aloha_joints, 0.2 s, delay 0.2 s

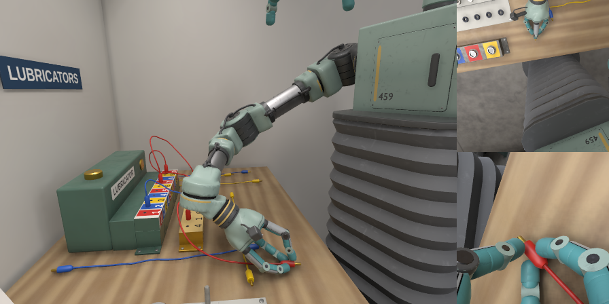R joints 60 21 -88 68 148 -101 102, 385 -37 18, -65 41 -64, 54 -34 -77, 13, tips 0 -17 147, 13 4 147, -12 4 145. L joints 129 9 -84 85 -98 129 -53, 382 -22 519, 0 0 -100, 0 -100 0, 142, tips 0 82 147, 71 -41 147, -71 -41 147. Torso joints 479. Base. Camera 689 376 384, -39 -89 -23, -91 40 -3
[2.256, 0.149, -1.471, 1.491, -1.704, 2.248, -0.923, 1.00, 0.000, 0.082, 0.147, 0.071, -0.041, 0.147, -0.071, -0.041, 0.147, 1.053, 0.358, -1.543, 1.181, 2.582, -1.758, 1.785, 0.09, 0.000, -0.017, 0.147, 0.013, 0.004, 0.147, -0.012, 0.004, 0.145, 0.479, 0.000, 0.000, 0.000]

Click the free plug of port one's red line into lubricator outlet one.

[2.256, 0.149, -1.471, 1.490, -1.704, 2.248, -0.923, 1.00, 0.000, 0.082, 0.147, 0.071, -0.041, 0.147, -0.071, -0.041, 0.147, 1.053, 0.358, -1.543, 1.181, 2.582, -1.758, 1.784, 0.00, 0.000, -0.017, 0.147, -0.006, -0.003, 0.134, 0.006, -0.002, 0.133, 0.479, 0.000, 0.000, 0.000]
